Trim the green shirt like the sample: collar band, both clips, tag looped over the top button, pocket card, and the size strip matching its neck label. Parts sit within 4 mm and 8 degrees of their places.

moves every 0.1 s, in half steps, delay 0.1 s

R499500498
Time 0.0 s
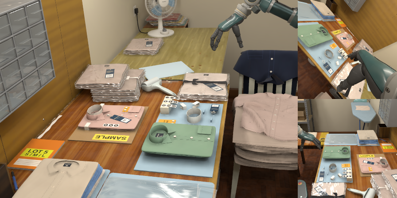C526 R575627632500600500400500492096t515488623i521606624m504606625r487607622l472604602e667608603

R499502498
R501510498e499512502
R501522498e499524502
R501534498e499536502
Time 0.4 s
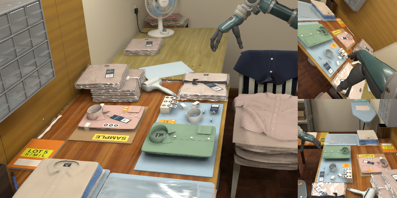C526 R575629632500600500400500492096t515488623i521606624m504606625r487607622l472604602e667609603

R499542498e498542501
R499552498e499544498
R499550498e499542498
R501546498e500540500
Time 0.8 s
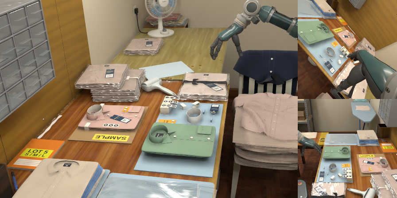C526 R575639632500600500400500492096t515488623i521606624m504606625r487607622l472604602e667617602

R501542498e498540501
R501538498e499540502
R499538498e499540502
R499536498e499540502
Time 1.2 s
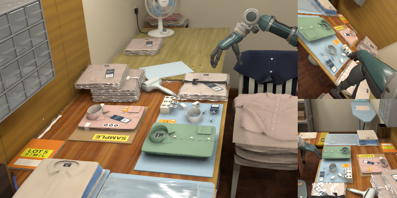C526 R575648632500600500400500492096t515488623i521606624m504606625r487607622l472604602e667626602

R499538498e499540502
R499540496e499542502
R501542498e499542502
R501542498e498542501
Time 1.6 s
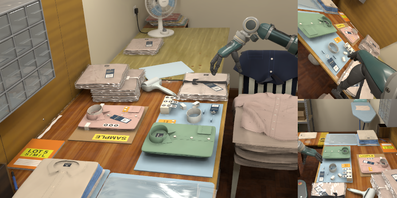C526 R575656632500600500400500492096t515488623i521606624m504606625r487607622l472604602e667635602

R501540498e498540501
R499538498e499540502
R499540498e499540502
R499540498e499540502
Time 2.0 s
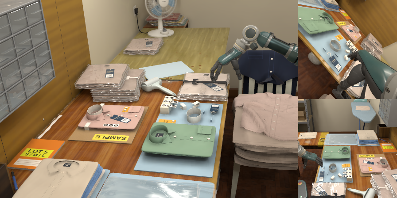C526 R575665632500600500400500492096t515488623i521606624m504606625r487607622l472604602e667644602

R501536498e499540502
R501526498e498538507
R499514498e497524505
hold
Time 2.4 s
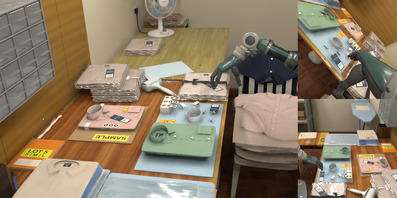C526 R575672632500600500400500492096t515488623i521606624m504606625r487607622l472604602e667653602

hold
hold
hold
hold
B504497491
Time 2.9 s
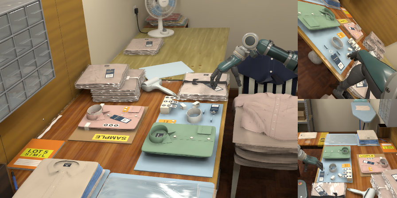C526 R575672632500600500400500492096t515488623i521606624m504606625r487607622l472604602e667654603

B511492476
B519486458
B525481444
B529477436
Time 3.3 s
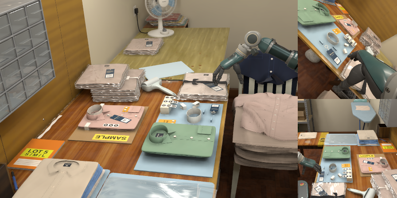C526 R580672642499600500400499501096t515488623i521606624m504606625r487607622l472604602e668654604

B529477435
B527479440
B521483450
B515489465
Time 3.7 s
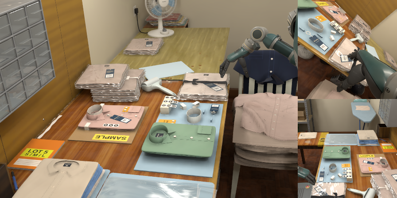C526 R591673664500600500402500520096t515488623i521606624m504606625r487607622l472604602e672654610

B506495484
hold
hold
hold
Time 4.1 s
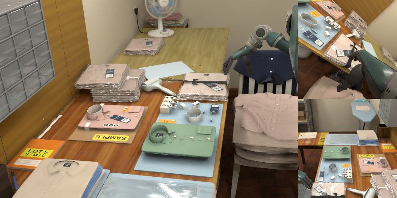C526 R595672668500600500403499524096t515488623i521606624m504606625r487607622l472604602e674654611

hold
hold
hold
hold
